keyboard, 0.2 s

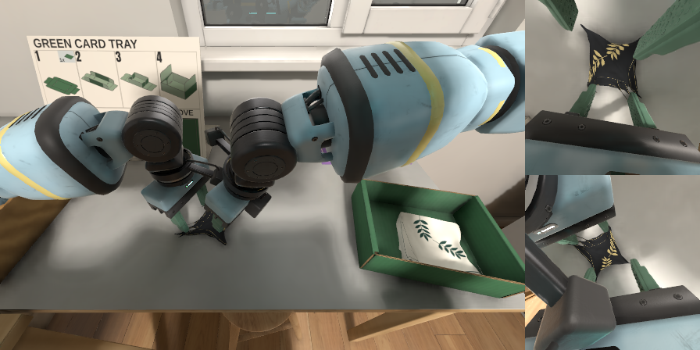R -60 328 219, -28 94 19, 58 2 81, 63. L -145 360 237, 1 100 0, -46 0 -89, 58. Base. Head 0 46. Camera 1153, 0 72 70, 100 0 0

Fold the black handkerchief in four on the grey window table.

R> a3 f6 s4 q4
